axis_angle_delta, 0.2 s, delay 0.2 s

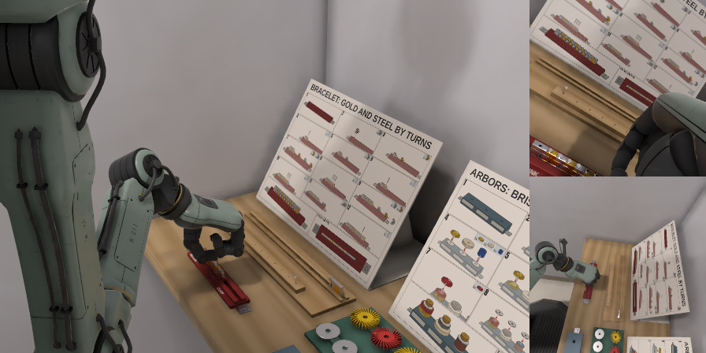R 378 265 49, 8 2 -100, 99 -7 7, 0, tips 22 47 129, 25 63 131, 8 52 83, -13 49 73. Camera -12 -724 756, 39 80 -45, 89 -45 -2

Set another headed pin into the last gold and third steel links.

position: 0.1 -0.1 -0.8; thumb: 0.1 0.4 -0.2; index: 0.0 -0.4 -0.3; middle: 0.0 0.0 0.0; ring: 0.0 0.0 0.0
